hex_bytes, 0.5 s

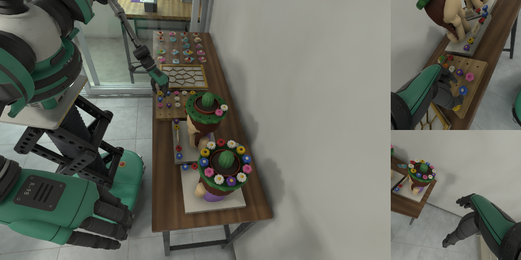R -137 359 103, 0 100 0, 100 0 -6, 96, tips 15 -12 123, 21 106 124, 4 106 125, -13 107 122, -28 104 102. L -117 739 831, -1 100 0, -89 -1 46, 21, tips 15 -21 124, 15 -72 125, 7 -43 74, -10 -40 66, -21 -39 60. Base. Camera 814, 7 77 63, 100 -10 0

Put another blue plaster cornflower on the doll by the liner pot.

8008008008008008000008008008008008008008008008008008008008008008008087F994A800800800C69800800800800800800800800800800800800800800800800800800
